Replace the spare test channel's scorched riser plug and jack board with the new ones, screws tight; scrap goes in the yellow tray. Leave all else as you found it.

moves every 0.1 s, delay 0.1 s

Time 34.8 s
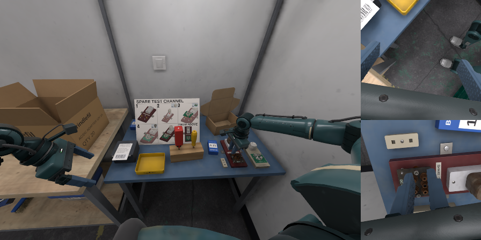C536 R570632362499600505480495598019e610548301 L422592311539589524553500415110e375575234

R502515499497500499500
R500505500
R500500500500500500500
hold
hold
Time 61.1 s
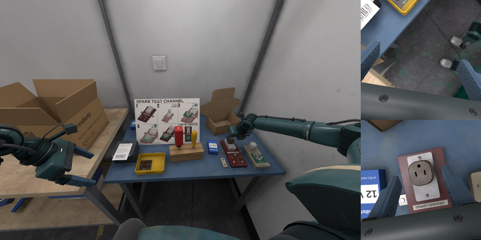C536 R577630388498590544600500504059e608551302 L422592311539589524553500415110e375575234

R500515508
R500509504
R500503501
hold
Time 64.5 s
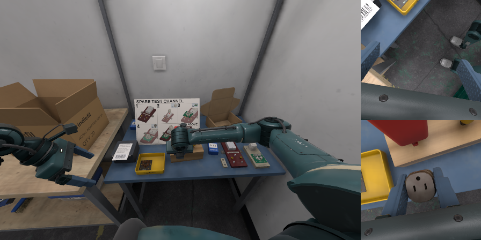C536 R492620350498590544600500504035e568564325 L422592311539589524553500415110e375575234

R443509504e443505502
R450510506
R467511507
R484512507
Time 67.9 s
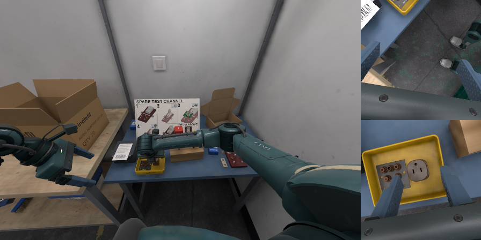C536 R466626351498589545600500504058e542568325 L422592311539589524553500415110e375575234

R558490506e557489501
R562493507e560487496
R563494508e560487490
R563496509e559487484
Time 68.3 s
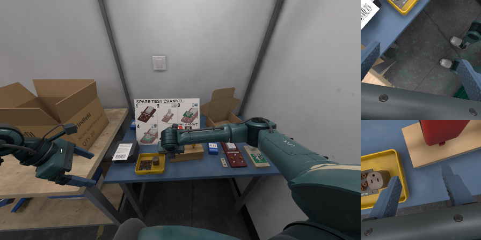C536 R490621353498589545600500504058e565564326 L422592311539589524553500415110e375575234

R563497509e557486479
R563498509e553484475
R562498509
R562498510
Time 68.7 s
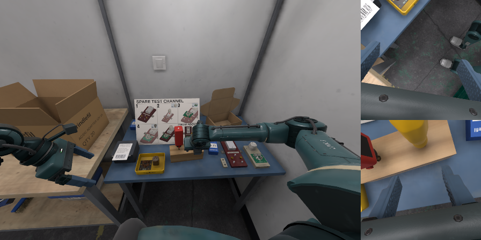C536 R518619357498589545600500505058e591558317 L422592311539589524553500415110e375575234

R563499510
R563499510
R562499510
R562500510
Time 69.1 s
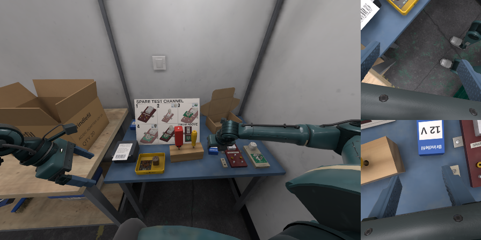C536 R545619361498589545600500505058e609550301 L422592311539589524553500415110e375575234

R563501510
R562501511
R562502512
R562503512
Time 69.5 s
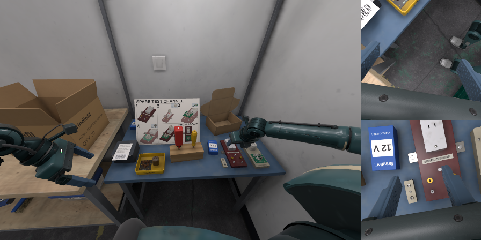C536 R572619365498590545600500505058e619543288 L422592311539589524553500415110e375575234

R561505512
R557509513500500500500
R551512514
R533515513
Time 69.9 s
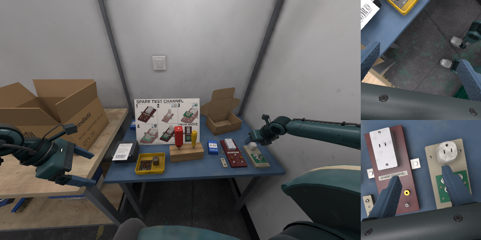C536 R599621371498589545600500504058e621540282 L422592311539589524553500415110e375575234

R516515511
R505510506
hold
hold
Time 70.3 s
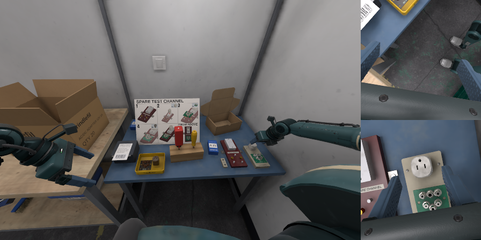C536 R609627375498590544600500504058e620543285 L422592311539589524553500415110e375575234

R500500500
hold
R500502501
R499510504
R499520507
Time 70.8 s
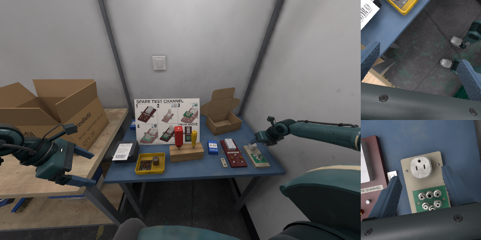C536 R609628376498589545600500504058e620543286 L422592311539589524553500415110e375575234

R500524509
R500522509e491509516
R500519508
R500515508
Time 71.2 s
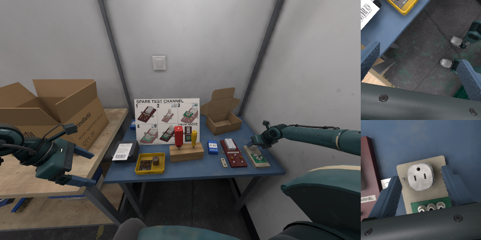C536 R608638380498590544600500504058e616547292 L422592311539589524553500415110e375575234

R500510504
hold
hold
R500500499500500500460
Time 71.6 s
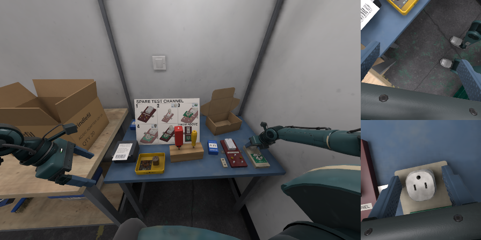C536 R608641381498590545600500504058e614550295 L422592311539589524553500415110e375575234

R500500500500500500460
R500500500500500500460
R500500500500500500460
R500500500500500500462
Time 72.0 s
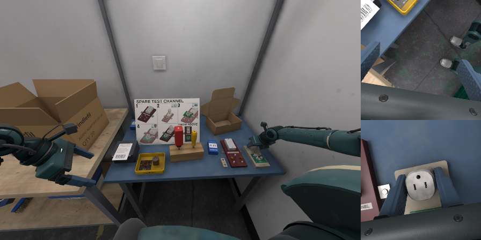C536 R608641381498590545600500504036e614550295 L422592311539589524553500415110e375575234

hold
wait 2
R500494500
R500488500
R500486500
